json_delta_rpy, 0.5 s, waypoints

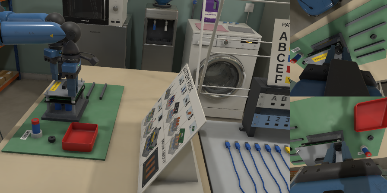R 571 -64 931, 0 0 -100, 4 -100 0, 22. L 473 74 931, 0 0 -100, 57 82 0, 26. Base. Camera 863 -1061 1414, -2 90 -43, 100 5 7

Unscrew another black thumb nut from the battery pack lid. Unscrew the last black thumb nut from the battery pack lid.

{"right": {"position": {"x": 0.3, "y": 0.1, "z": -1.6}, "rotation": {"roll": 0.0, "pitch": 0.0, "yaw": -0.1}, "grip": 0.40}, "left": {"position": {"x": -0.1, "y": 0.3, "z": -0.6}, "rotation": {"roll": 0.0, "pitch": 0.0, "yaw": -0.1}, "grip": 0.40}, "base": {"forward": 0.1, "left": 0.0, "turn_left": 0.0}}
